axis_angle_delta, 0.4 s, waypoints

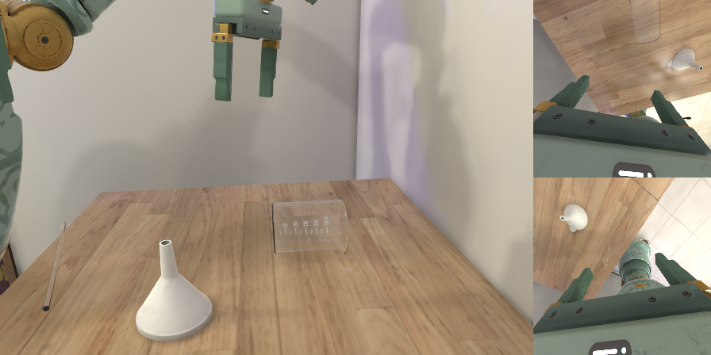R 410 34 245, 0 0 -100, 0 -100 0, 110. L 410 403 207, -3 -11 -99, 26 -96 10, 110. Camera 852 -20 281, -66 68 -32, 73 68 -4

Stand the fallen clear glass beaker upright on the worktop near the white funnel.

right position: 0.0 0.0 0.0; rotation: 0.74 0.66 -0.13 0.1
left position: 13.0 1.3 -8.0; rotation: -0.36 0.22 0.91 22.2
